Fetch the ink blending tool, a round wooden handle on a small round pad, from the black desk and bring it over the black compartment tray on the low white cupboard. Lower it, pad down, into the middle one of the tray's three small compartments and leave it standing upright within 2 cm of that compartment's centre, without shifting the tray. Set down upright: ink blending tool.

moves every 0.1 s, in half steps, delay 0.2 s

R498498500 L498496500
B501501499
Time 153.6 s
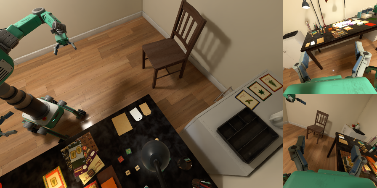C562 R322686306581507558558490419116e218656221 L367677428536520409407502463116e286678535

B502505495
B504511489
B506517483
B509522478
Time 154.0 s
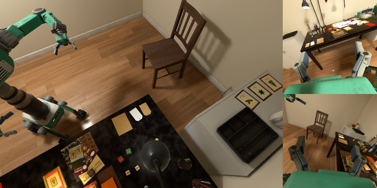C562 R322686306582507557557490419116e218656222 L368676427535520409407502464116e287678535

B511527472
B513532467
B516536462
B518540458
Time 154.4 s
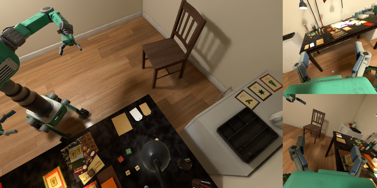C562 R324686308586507551551490415116e215655230 L378676425528520406404502471116e304678539

R500496502 B520544454
B521548449
B523552445
B525555442
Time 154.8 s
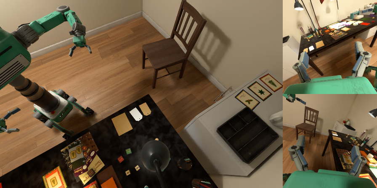C562 R327686311592507539539490409116e209656247 L397676420516520403401502484116e336678542

B527558439
B528561436
B528563434
B529564432
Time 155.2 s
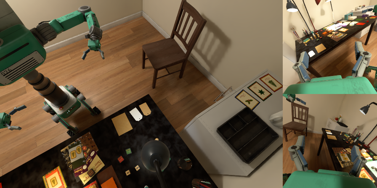C562 R332686314597507522522490403116e204656271 L420676409498520402400502502116e381678540

L498498502 B531566430
B531567429
B531567429
B532567429
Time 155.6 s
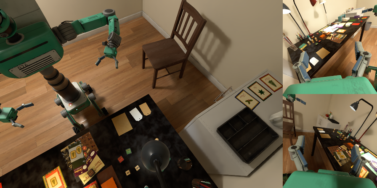C562 R339686316600507501502490401116e205656301 L445676391478520405403502523116e433678527

B532567429
B531566429
B530565430
B529564432
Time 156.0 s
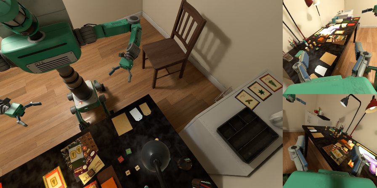C562 R347686317598507480481490402116e212656330 L466677367458520411410502543116e483678503

B528563434
B528560437
B526557440
B524554443
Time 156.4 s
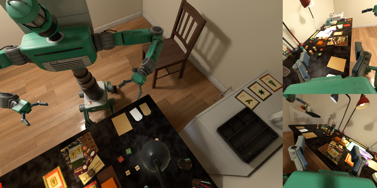C562 R353686316592507460461490408116e224656357 L480677341441520422420502561116e525678470

B523551446
B521547451
B519543455
B517539459
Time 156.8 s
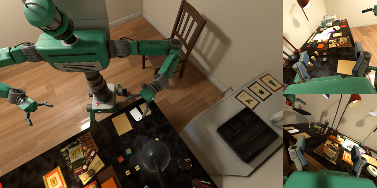C562 R359686314584507446446490416116e239656378 L488677318429520433432502573116e555678436

B515535463
B513530468
B510525474
B508520480
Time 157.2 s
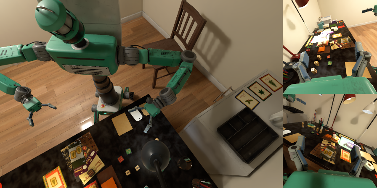C562 R363686313576507436437490423116e252656391 L492677300421520442441502581116e573678408

B506514485
B504509490
hold
hold
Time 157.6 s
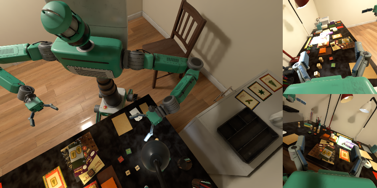C562 R364686312573507432432490427116e259656397 L492677292418520447446502584116e580677393

hold
hold
hold
hold
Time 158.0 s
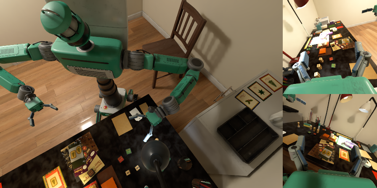C562 R364686312572507431432490427116e260656397 L492676292418520447446502584116e581678391

hold
hold
hold
L510512502504498494491
L524530502510494488475
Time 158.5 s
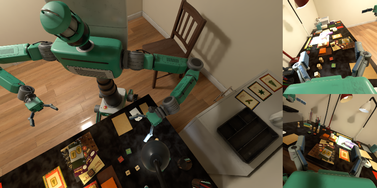C562 R364686312572507431432490427116e260656396 L492677292418520447446502584116e581678392

L538550502516490482500
L548562504520488478460
L556570506522488476500
L560574510524488474476
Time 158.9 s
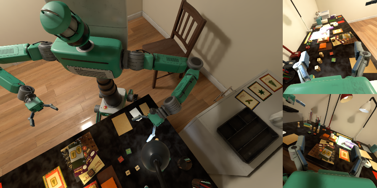C562 R364686312573507432432490427116e260656396 L497683292422530445443501582108e581678394

L562576514524488474500
L564576516522488474500
L564578520522488474500
L564574522522488476500
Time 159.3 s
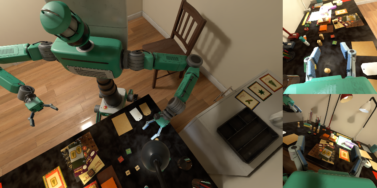C562 R364686312573507432432490427116e260656397 L510700293434552446435498576060e581678399

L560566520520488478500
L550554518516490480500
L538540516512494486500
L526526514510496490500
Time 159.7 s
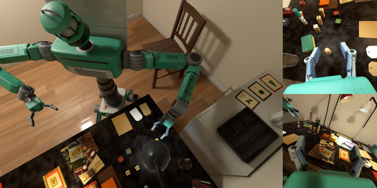C562 R364686312572507431432490427116e260656397 L524716297450571450429499570060e581677403

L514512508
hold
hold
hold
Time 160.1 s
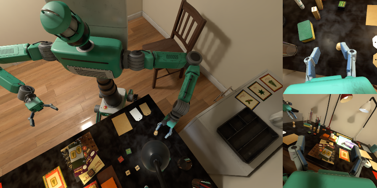C562 R364686312572507431432490427116e260656396 L530723299457578454426500568060e581676404

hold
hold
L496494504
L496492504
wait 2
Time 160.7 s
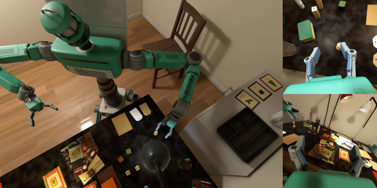C562 R364686312572507432432490427116e260656396 L530723299457578454426500568060e581676404

L486500518500500500488
L472508530500500500480
L468526524
L470546510
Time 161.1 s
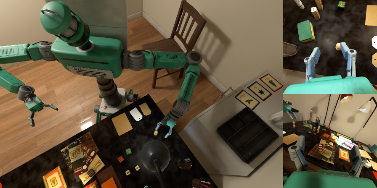C562 R364686311572507432432490427116e260656396 L529723300457578454426500568060e581677405

L480550500
L488542498
L494528498500498498500
L496516498
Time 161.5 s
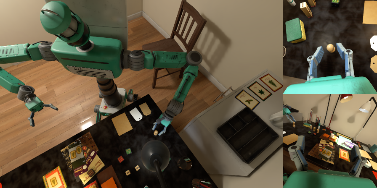C562 R364686311572507431432490427116e260656396 L523732303457578454426500568040e581676404

hold
hold
L498496502500500500460
hold
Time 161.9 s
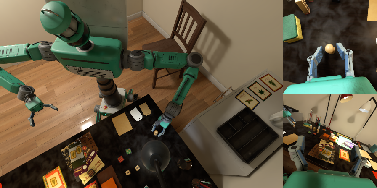C562 R364686311572507431432490427116e260656396 L523737302458578454426500567040e581675402

hold
hold
hold
hold
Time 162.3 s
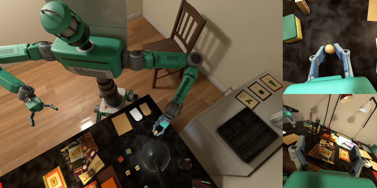C562 R364686312572507432432490427116e260656396 L522737302458578454426500567014e581675402

L500494502
L500482502
L500464502
L504442502
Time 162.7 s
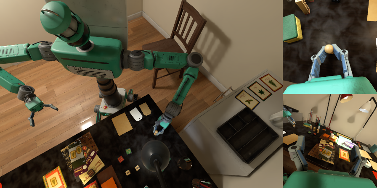C562 R364686311572507431432490427116e260656396 L523736302458578454426500567013e581675402

L508426502
L512432502
L512448502
L508472502
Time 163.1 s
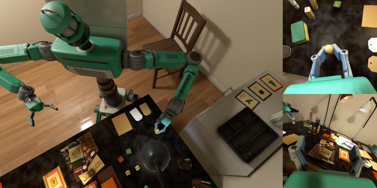C562 R364686312573507432432490427116e260656396 L524724302458578454426500567013e581676405

L502488502
hold
hold
hold
hold
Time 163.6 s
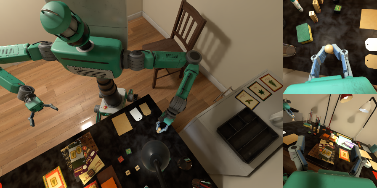C562 R364686312572507431432490427116e260656396 L526719302458578454426500567013e581677406

hold
L500498502
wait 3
L518486504500494500500
L542476506500488500500
L566466508498482500500e492518536
L584462509498476500500e490520538
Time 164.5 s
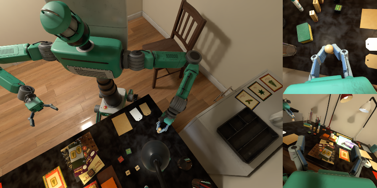C562 R364686311573507432432490427116e260656396 L527719303459578453425500566013e581677407

L594462511500474500500e490518532
L598464511500476500500e492510528
L598468511500476500500e494504524
L598472511500476498500e494504518
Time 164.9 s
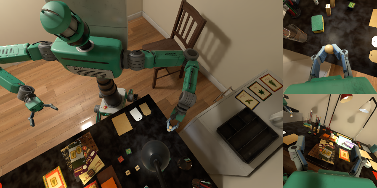C562 R364686312573507432432490427116e260656396 L545712304467578447415500553013e579681415

L600474511500476498500
L602474511500476500500
L602480513500478500500
L600480511500478498500
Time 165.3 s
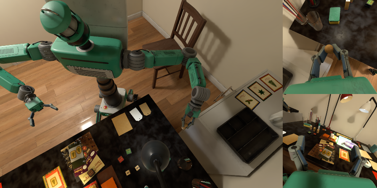C562 R364686312573507432432490427116e260656396 L567706305477578442407500537013e578682420

L600482511500476498500
L602484511500476498500
L602486513500476498500e504500488
L602488513500476498500
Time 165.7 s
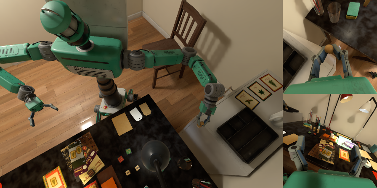C562 R364686312573507432432490427116e260656396 L589702307486578439402499521013e578681420

L602490513500476498500
L602492511500476498500
L602496513500474498500
L602498513498472498500
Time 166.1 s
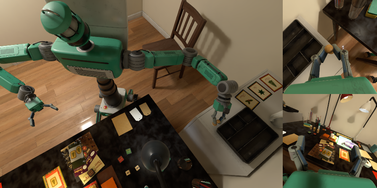C562 R364686312572507431432490427116e260656397 L612701309497578437400499504013e579680417

L604500513498470498500
L600502513500470498500
L588506511500472498500
L572508508500476498500
